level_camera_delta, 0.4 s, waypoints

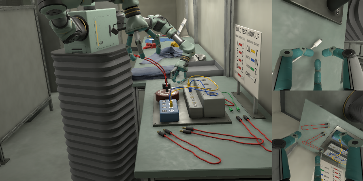R 17 195 1098, 21 97 -16, 15 13 98, 100, tips 0 -58 147, 50 29 147, -50 29 146. L 217 522 1818, -47 81 -35, -65 -59 -48, 26, tips 0 21 132, 18 -10 133, -18 -10 132. Base. Camera 561, -2 29 96, 100 8 0

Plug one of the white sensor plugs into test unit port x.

R500500500500500500501t500500500i500500500m500500500 L482526468500498500501i500500500m500500500 B500500500
